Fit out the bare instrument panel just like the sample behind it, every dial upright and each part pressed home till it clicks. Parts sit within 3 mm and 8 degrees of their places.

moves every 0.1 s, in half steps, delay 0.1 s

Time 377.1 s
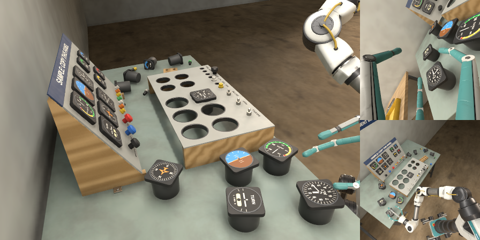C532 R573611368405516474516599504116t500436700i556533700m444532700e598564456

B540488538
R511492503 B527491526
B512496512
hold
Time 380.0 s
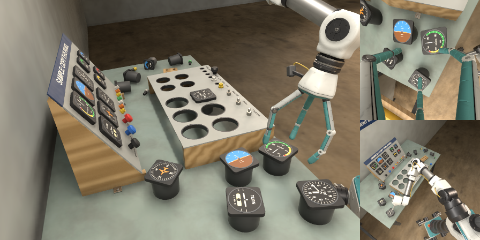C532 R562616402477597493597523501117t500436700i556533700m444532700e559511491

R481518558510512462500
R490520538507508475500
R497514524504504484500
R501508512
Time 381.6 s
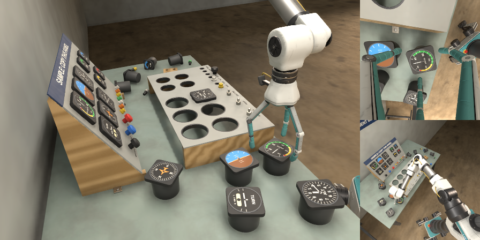C532 R560629412500600500600500491110t500439700i554531700m447531700e560510492

Rt500512500i490494500m510494500
R502502501t500512500i490494500m510494500
Rt500500499i497498500m499500500
Rt500509499i487492499m513492499
Rt500521497i473484496m527484496
R502492501t500531495i463479492m538478492
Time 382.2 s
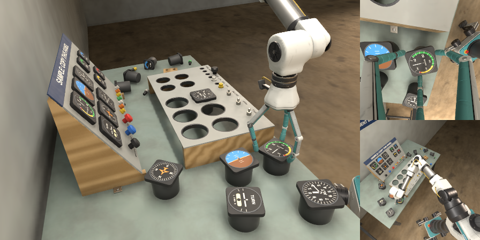C532 R559630413500600500600500491091t500448699i545526700m455526699e560511492

R506464505500502500500i464479492
R509430508
R512406513500504500500t500528496i464477492m536476492
R516394520500508500500
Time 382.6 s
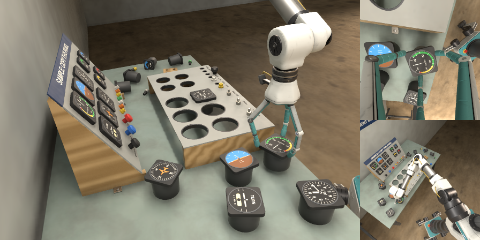C532 R560623413500600500599500490089t500450699i544527700m455527699e559505494

R514384533500512500500
R506374542500516500500e519396549
R486382550500518500500e525398555
R462404555500520500500e528414552
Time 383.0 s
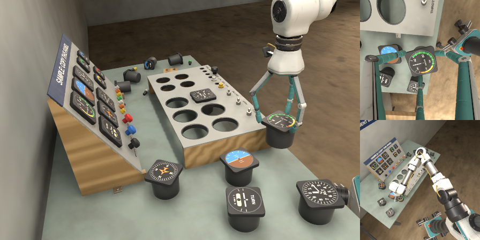C532 R561604419500600500598500482089t500450699i544527700m455527699e562490502

R438438552500518500500e524438539
R422468546500518500500e517458524
R403486545500518500500
R391492549500518500500i465476492m536476492
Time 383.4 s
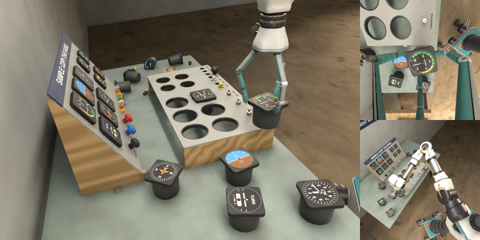C532 R549597427500600500596500472089t500450699i544527700m455527699e565481507

R393494548500518500500
R402496543500516500500
R398500536501516502500
R384506532501516502500
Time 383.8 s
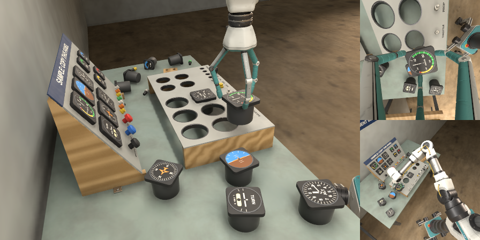C532 R531598434500600500593500463089t500449699i544526700m455527699e566479508

R365516523501516502500
R358524515501516502500
R377534507501514502500
R409538502501510502500m535475492
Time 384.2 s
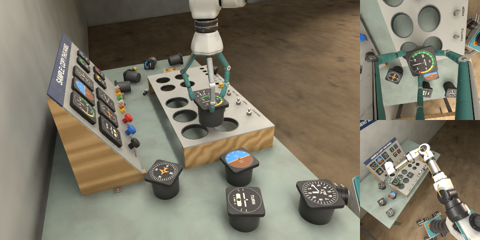C532 R509602437500600500589500455089t500449699i544526700m455527699e562489502

R446528501
R473514502
hold
R501498502
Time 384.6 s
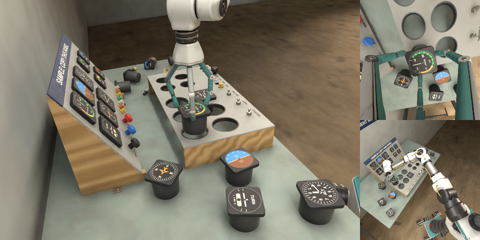C532 R501606436500600500588500453089t500449699i544526700m455526699e560495499

hold
hold
R502494501
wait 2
Ri466476492
hold
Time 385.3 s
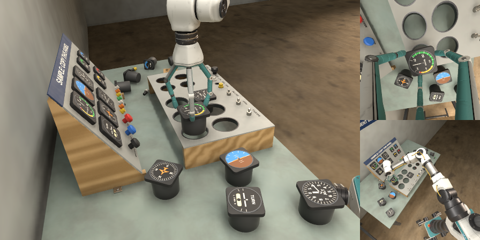C532 R501607436500600500588500453089t500449699i544526700m455526699e561496499

R503492503
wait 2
R504504505497502497500t500542492i451467484m550467484
R504514505494502495500t500545490i447465481m554464481
R504524505t500546489i446464480m554464480
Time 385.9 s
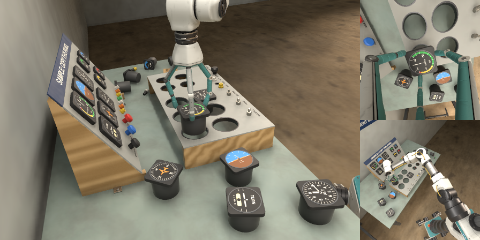C532 R501608437501600499588499452089t500450699i544526700m456526699e560496498

R505530503497500497500
R505540503m554463480
R504550501
R504558501
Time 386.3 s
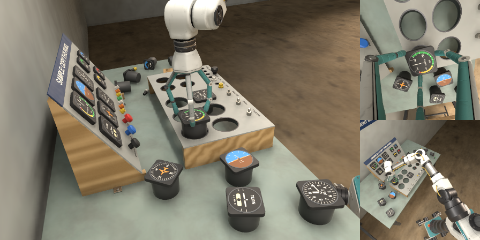C532 R501615437503600498588497452089t500450699i543526699m456526699e560499497

R502558501
R505552503
R503544503
R504538501
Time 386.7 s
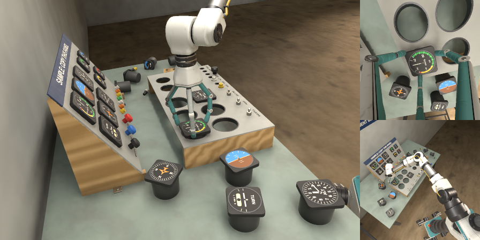C532 R501624437503600498588497452089t500450698i543527699m456527699e559505494

R503536503
R503538503
R503534503i445466481m556467481
R503522503
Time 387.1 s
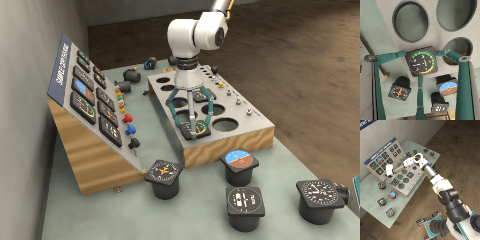C532 R501625437501600498588498452088t500451698i543527698m456527699e559507493

R503508503
R505494503
R505484503
R505482503
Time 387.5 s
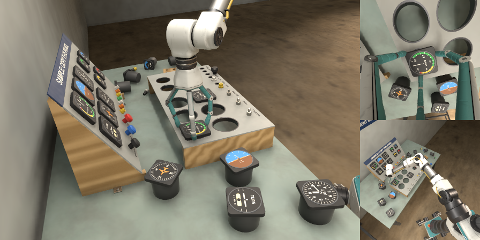C532 R501624437502600498588497452088t500451698i543528699m456528699e559506494

hold
hold
hold
R503490503t500523497i471481495m530482495
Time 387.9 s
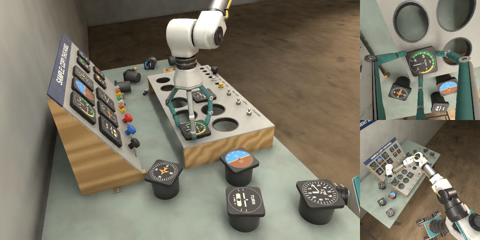C532 R501624437502600498588497452088t500451698i543528699m456528699e559505494

R501492502t500501500i500500501m501500500
Rt500499500i501500500m499500500
R504488499t500498500i501500500m499500500
R510468493500504500500t500498500i500500499m499500500
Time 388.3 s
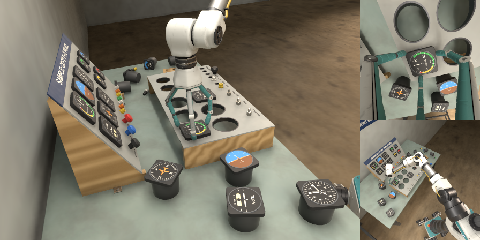C532 R501623437502600498588497452094t500449698i546530700m453530700e559505494

R521450486500512500500
R532448474500524500500t500494501i504501500m496502500
R543458462500538500500t500496501i502499500m498499500
R548474457502550499500t500495501i504500500m497500500
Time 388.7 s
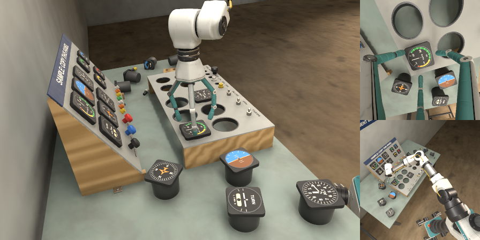C532 R504616433502600498582497443100t500444699i548530699m451530700e560500496

R548486457502556499500m499499500
R544492460502556499500t500497500i503501500m498500499
R540496465502554499500t500498500i503501500m498500500
R542496465500558500500t500498500m498501500
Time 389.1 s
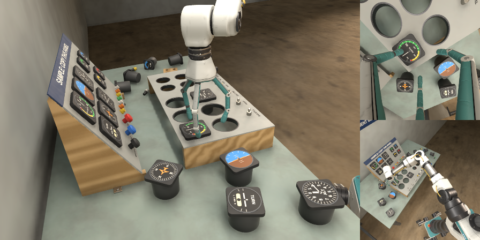C532 R511615427501600499561498420106t500440699i551530699m449529699e560501496

R544498460500564500500i502501500m498501500
R549496454500570500500t500498500i502501500
R551496454502574499500t500498500i502501500m498501500
R548496457502568499500
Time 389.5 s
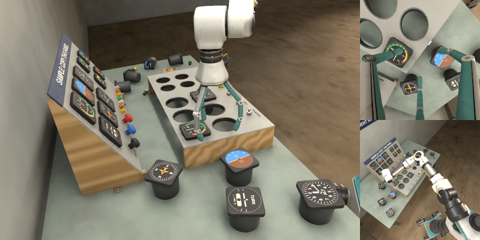C532 R518615420501600499527499404110t500438699i553531699m447531699e559503494

R541498463502560499500t500498500i502501500m498501500
R540498465500556500500
R543498462501556502500t500498500i502501500m498501500
R546500459501556502500
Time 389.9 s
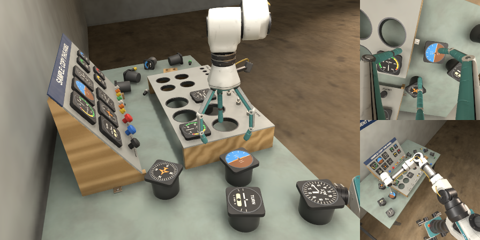C532 R525615414501600500494500400114t500436699i555532699m445532699e559506492

R548504457501552502500
R543516460500542500500
R537528468500530500500
R525526480
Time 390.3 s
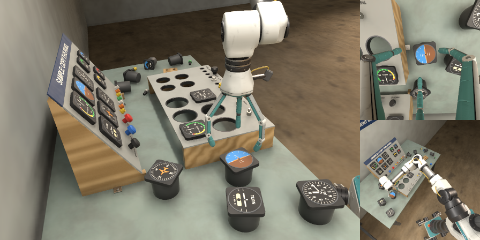C532 R531617407500600500469500405116t500436699i556532699m444532699e559511489

R517518489500508500500
R509508495
hold
hold
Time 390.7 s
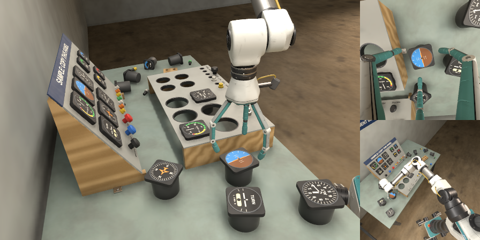C532 R533620405500600500466500406116t500436699i556532699m444532699e559513488

hold
hold
R501516502e499508490
R498534501e500514485
R500550500e501524481
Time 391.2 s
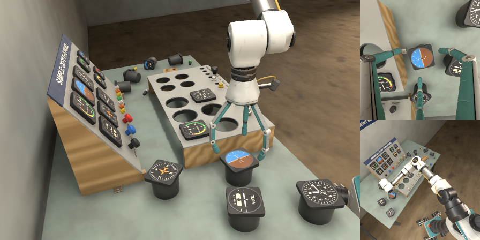C532 R533622405500600500466500406116t500436699i556532699m444532699e559514487

R500550500t500504500i497498500m503499500e504532484
R502538501t500509500i492495500m507496500e502524485
R502522501t500513500i489494500m510494500e501516489
Rt500513500i489494500m510494500e500506494
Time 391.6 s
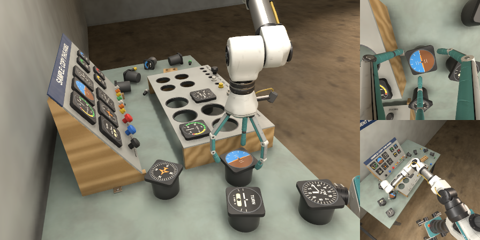C532 R532630405500600500466500406098t500445699i548528699m451528699e559517485

Rt500512500i489494500m510494500
R502498501t500501500i498498500m501499500
Rt500511499i486490499m514491499
Rt500523497i472482495m528483495
R503492503t500531495i462477492m537478492
R507462508500496500500
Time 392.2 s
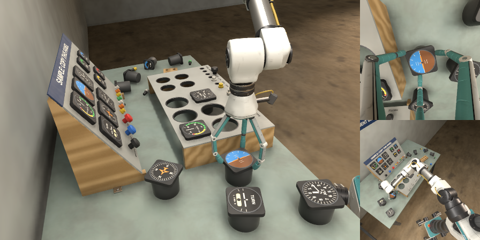C532 R532630405500600500466500406090t500449699i545527699m456526699e559517485

R513426515500488500500
R522386531500474500500i464476492
R532364553500458500500
R530360574500442500500
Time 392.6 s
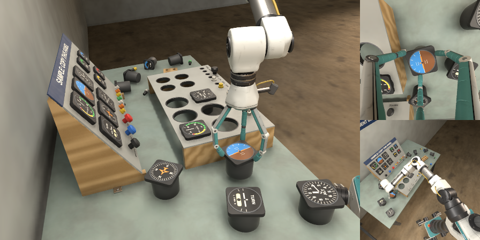C532 R534619408500600500474500404089t500450699i544527699m456526699e559507492

R522368589500434500500
R504398593500434500500
R487430589500438500500
R469460586502444499500
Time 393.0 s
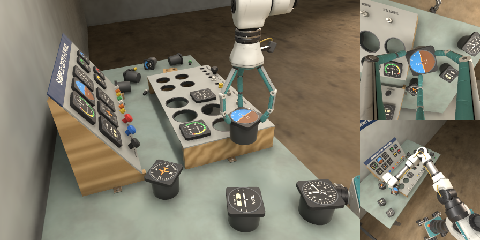C532 R536600422499600500509500400089t500450699i544527699m456526699e563487504

R455480586502446499500
R440490595502442499500
R432494603500436500500i465475492m535477492
R436494600500440500500
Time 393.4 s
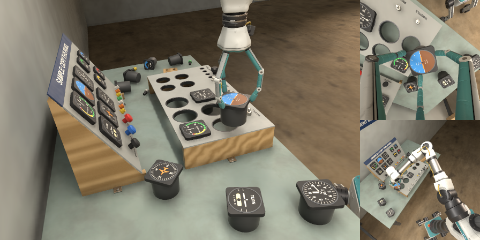C532 R528597436500600500540500408089t500450699i544527699m456526699e567479509

R441494590500446500500
R435498584500446500500
R420502582501444502500
R397514576501442502500
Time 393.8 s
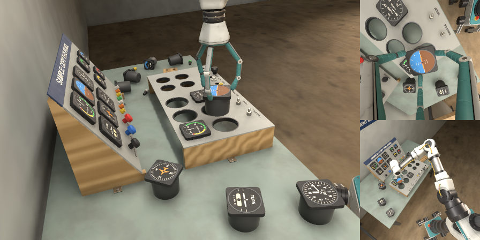C532 R517598451501600500567499425089t500449699i545527699m456526699e569476512

R381524564501446502500
R392536544501456502500m534476492
R414538527502470501500
R450530515502482501500
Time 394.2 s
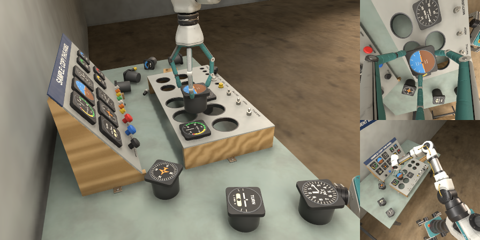C532 R499603460501600500585499447089t500449699i544527699m456526699e565484508

R475514507501490502500
R493502504
hold
R502496501
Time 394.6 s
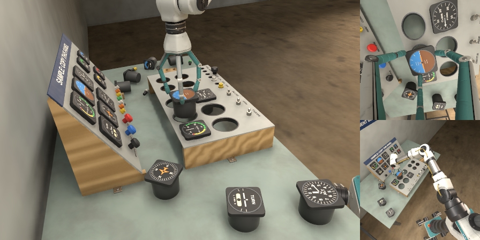C532 R494606462500600500588500452089t500449699i544527699m456526699e564488506

hold
hold
hold
hold
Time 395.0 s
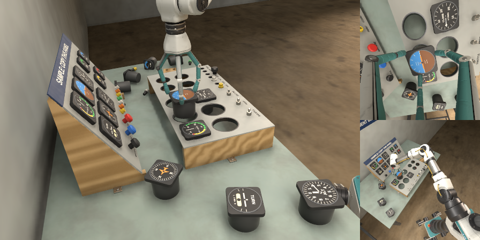C532 R493606462500600500588500452089t500449699i544527699m456526699e563488506

R504506501498498499500t500543491i450466484m549467484
R504520501497498497500t500546489i446464481m553465481
R504536501t500547489i446463481m554464481
R502548501
R504558501
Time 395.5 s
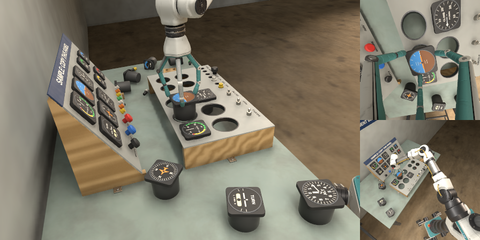C532 R494611461501600499588498453089t500450699i544527699m457526699e562491504

R505564503i446462480
R504564501
R505558503
R504550501
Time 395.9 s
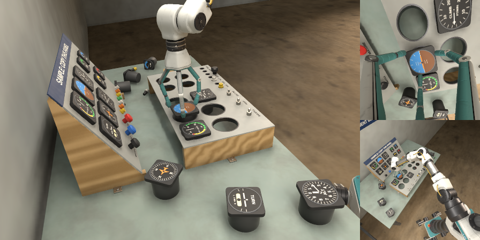C532 R494622461502600499588498453089t500450699i544527699m457526699e561497500

R505544503
R505542503
R504538501t500546489i444466481m555466481
R504524501
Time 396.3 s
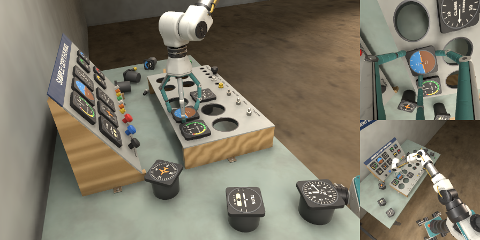C532 R494624461500600499588499453088t500450698i544527699m457527699e561500498

R504510501
R504496501
R504486501
R505484503
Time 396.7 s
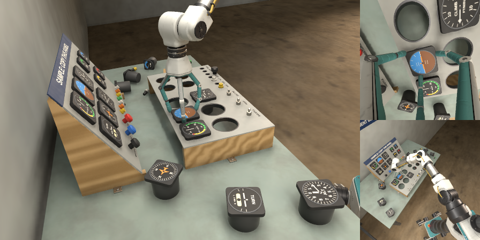C532 R493624461501600499588498453088t500451698i543528699m457528699e560499499

hold
hold
hold
R502490501t500534493i457472488m543473488
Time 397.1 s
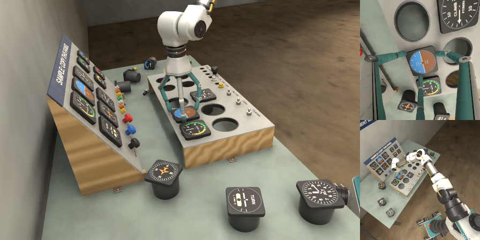C532 R493624461501600499588498453088t500451698i543528699m457527699e561497500

R501494502t500512499i485490499m515491499
R501492502t500499500i501500500m499500500
R502488499i501500500m499500500
R508470485t500498500i501500500m499500500
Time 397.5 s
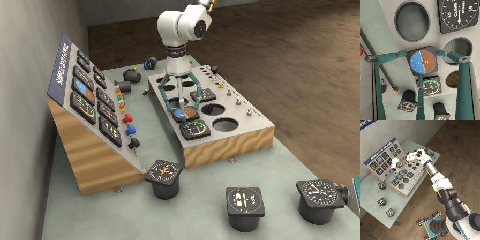C532 R493624462501600499588498453093t500450698i546530700m455529700e561498500

R516452468
R524452447500502500500t500495500i502501500m497502500
R531462428500504500500t500496501i502500500m498500500
R539476407500508500500t500495501i503500500m496500500
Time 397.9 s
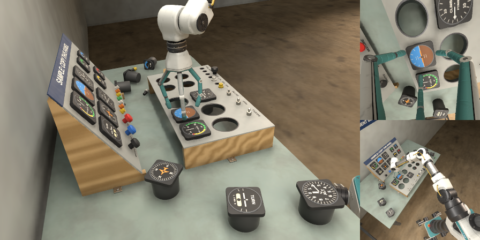C532 R495617456501600499588498453098t500446698i547530700m453530700e561495501

R544484387500512500500t500498501i502499500m498499500
R547490384500514500500t500498501i502500500m497500500
R544492389500514500500t500498501i502500500m497501500
R541494398500514500500t500498500i502500500m498501500
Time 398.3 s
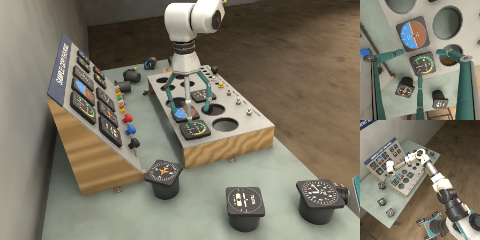C532 R501615439501600499585499447103t500442700i550530700m450529700e560500497

R540496403500514500500t500498500i503501500m498501500
R545496391500516500500t500498500
R551496375501518502500t500498500i502501500m498501500
R554496365501518502500t500498500
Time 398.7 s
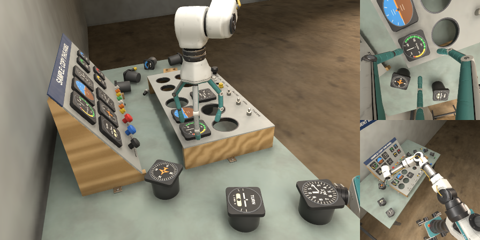C532 R508615422501600499580499440108t500439700i553530700m448530700e559507490

R553496368501518502500t500498500i502501500m498501500e498560421
R546496386500516500500e498548421
R540496401500514500500t500498500i502501500m498501500e502542429
R540498401500514500500
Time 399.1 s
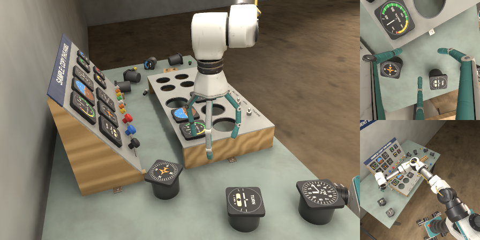C532 R516615401501600500574499433112t500437700i554531700m446531700e558516478

R544500389501514502500i502501500m498501500
R551502375501514502500t500499500
R551506368501512502500
R546516386499510502500
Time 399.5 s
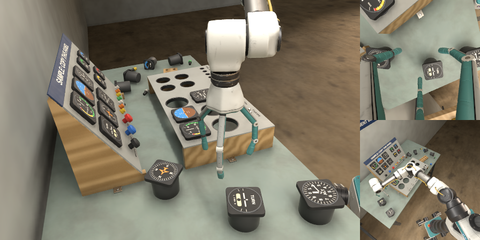C532 R522615383500600500568500427116t500436700i556532700m444532700e560524463

R536526416
R523524451498504501500
R512516476
R507506490
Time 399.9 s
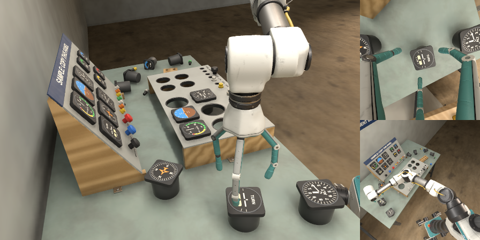C532 R528619369500600500566500425116t500435700i556532700m444532700e563529453

hold
hold
hold
R502498501
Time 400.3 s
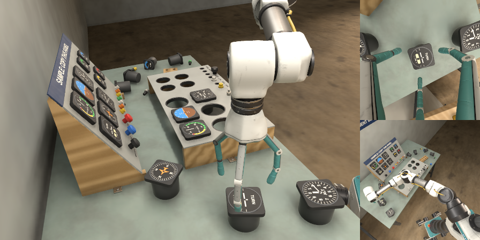C532 R528620368500600500566500424116t500435700i556532700m444532700e563529453

hold
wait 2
R502516501
R503534503500498500500
R503550503
